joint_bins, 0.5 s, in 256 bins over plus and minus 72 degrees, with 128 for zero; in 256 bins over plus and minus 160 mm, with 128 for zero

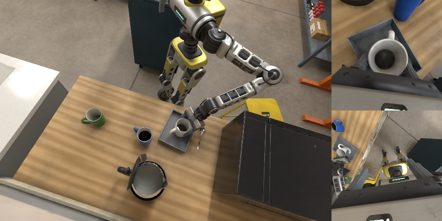R joints 155 5 -102 78 -26 100 -108, 277 34 487, 0 0 -100, 0 -100 0, 110. L joints 95 119 -119 124 -111 36 7, 311 463 66, 57 -4 -82, -7 -100 0, 78. Torso joints 484. Camera 598 642 912, -27 -33 -90, -88 47 9

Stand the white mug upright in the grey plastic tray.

128 128 128 128 128 128 128 255 128 128 127 127 128 128 128 255 128
